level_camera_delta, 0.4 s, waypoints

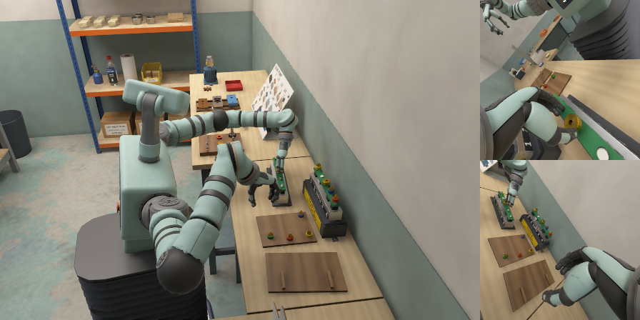R 54 667 803, 0 100 0, 90 0 44, 42, tips 13 12 105, 18 66 105, 3 67 105. L 156 894 1289, 0 100 0, 17 0 99, 37, tips 16 -14 104, 17 -66 105, 3 -63 104. Base. Camera 1002, -1 55 83, 100 1 0

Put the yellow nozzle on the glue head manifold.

R501501499500500500501t500499500i500500500m500500500 L542507348500467500501t497501500i500501500m500498501
